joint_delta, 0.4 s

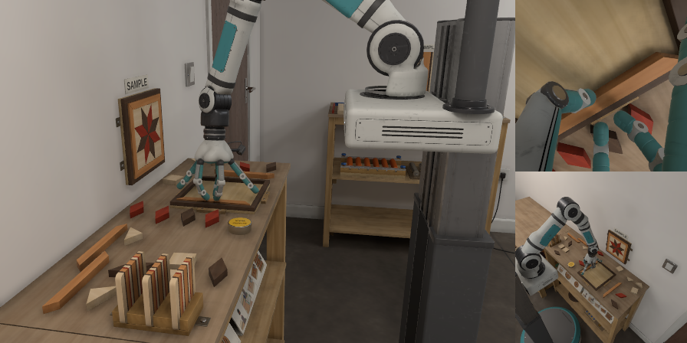R joints 9 44 116 25 24 -122, 506 -28 42, 0 17 -99, 1 99 17, 30, tips 0 -23 147, 110 -36 132, 13 19 146, -13 18 147, -109 -35 133. Torso joints 844. Base. Camera 185 1080 465, 17 -94 -30, -98 -18 0

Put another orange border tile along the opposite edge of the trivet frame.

R455470515303484729500t500501500i504499496m501500501r500500500l496499496 B500500500
